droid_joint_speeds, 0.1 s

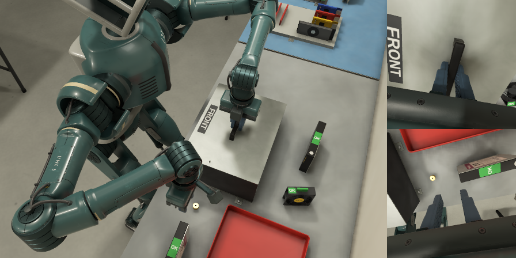R joints 120 73 -107 125 -76 95 -128, 348 -300 192, 0 0 -100, 0 -100 0, 32. L joints 104 19 -99 106 -79 82 -5, 384 12 148, 0 0 -100, 100 -1 0, 14. Torso joints 368. Base. Camera 514 -627 1017, -23 54 -81, 92 39 -1

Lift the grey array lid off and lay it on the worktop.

[0.00, 0.01, 0.00, 0.01, 0.00, 0.00, 0.00, 0.71, 0.10, 0.01, 0.10, -0.02, 0.13, 0.11, -0.03, 1.00, 0.001, 0.000, 0.000, 0.00]
